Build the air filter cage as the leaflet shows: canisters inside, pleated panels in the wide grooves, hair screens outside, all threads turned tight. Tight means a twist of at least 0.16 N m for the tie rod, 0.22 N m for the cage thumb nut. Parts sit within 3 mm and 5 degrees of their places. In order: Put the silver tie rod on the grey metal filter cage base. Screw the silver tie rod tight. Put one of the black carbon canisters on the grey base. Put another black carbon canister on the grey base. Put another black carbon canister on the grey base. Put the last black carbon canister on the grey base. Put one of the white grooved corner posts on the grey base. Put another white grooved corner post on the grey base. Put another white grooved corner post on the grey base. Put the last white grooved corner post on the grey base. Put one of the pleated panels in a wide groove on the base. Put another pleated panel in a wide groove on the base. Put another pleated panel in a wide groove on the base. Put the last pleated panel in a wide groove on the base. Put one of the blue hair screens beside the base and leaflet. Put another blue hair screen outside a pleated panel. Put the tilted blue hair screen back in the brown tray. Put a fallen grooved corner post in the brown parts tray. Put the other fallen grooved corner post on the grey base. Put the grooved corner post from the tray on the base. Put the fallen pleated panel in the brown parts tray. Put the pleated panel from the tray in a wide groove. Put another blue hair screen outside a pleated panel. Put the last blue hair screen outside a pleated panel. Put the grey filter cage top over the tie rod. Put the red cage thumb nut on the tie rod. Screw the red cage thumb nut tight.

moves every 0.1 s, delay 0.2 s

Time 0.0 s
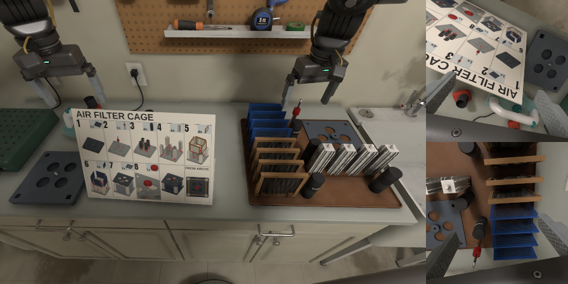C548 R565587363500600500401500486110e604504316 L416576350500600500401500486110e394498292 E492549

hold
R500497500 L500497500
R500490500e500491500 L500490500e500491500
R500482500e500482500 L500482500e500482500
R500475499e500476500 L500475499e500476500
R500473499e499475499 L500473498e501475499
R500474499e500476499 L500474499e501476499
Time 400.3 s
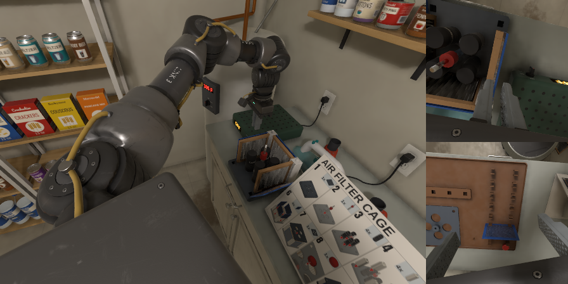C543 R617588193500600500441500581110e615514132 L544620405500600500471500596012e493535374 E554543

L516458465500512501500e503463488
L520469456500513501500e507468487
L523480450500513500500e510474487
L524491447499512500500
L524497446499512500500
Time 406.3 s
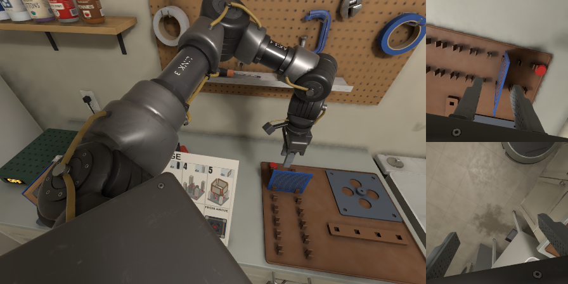C543 R617588193500600500441500581110e615514132 L560622358500600500513500599040e505528368 E554543

L501500499
hold
hold
hold
L507506502500500500486
L515514504
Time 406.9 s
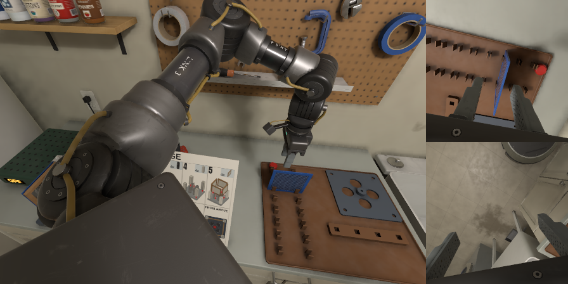C543 R617588193500600500441500581110e615514132 L560623358500600500513500599040e505528367 E554543

L525524506500501501500
L531531508
L526536506
L515537504
L505529502
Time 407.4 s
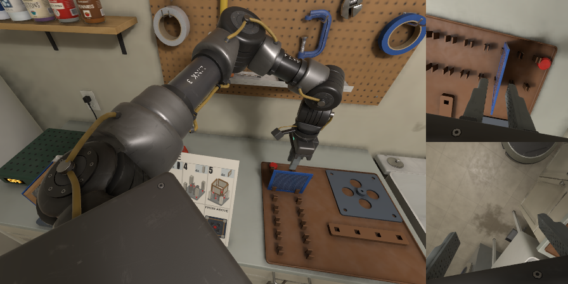C543 R617588193500600500441500581110e615514132 L571633361499600500514501599026e517537363 E554543

L500520501
L500510500
hold
hold
L500499500500500500474
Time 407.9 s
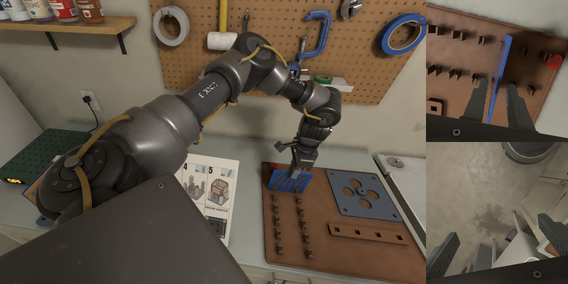C543 R617588193500600500441500581110e615514132 L573644361499600500514500599026e520544362 E554543

hold
L499500500
hold
hold
hold
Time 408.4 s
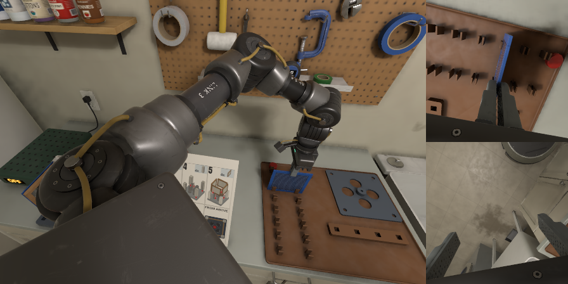C543 R617588193500600500441500581110e615514132 L573644361499600500514500599003e520544362 E554543

L500487500e499488499
L500473500
L500454500
L499443499
L500435500
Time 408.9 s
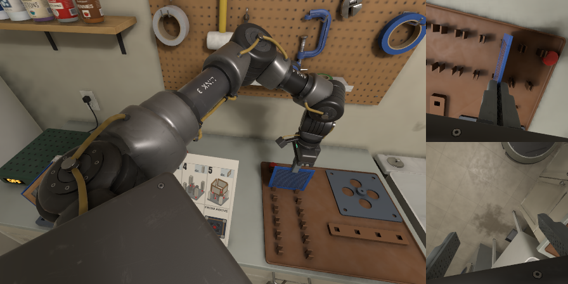C543 R617588193500600500441500581110e615513132 L573634361500600500514500599003e518537362 E554543

L500435500500500500500e491458492
L500434500500501500500e491456489
L498433501500504500500
L492434502500514500500
L485436505500524500500e482455484
